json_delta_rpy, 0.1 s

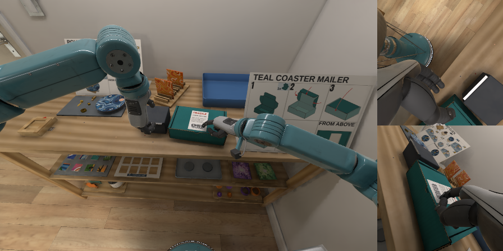R 500 -169 57, 21 7 -98, 88 42 22, 0, tips 32 78 94, 30 112 120, 5 41 64. L 522 63 186, 68 -25 -69, 66 -22 72, 44, tips 15 -17 124, 21 -77 125, 4 -77 126. Base. Camera 178 -11 484, 68 -10 -73, -14 -99 0

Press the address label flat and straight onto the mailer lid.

{"right": {"position": {"x": 1.1, "y": -0.1, "z": 6.1}}}
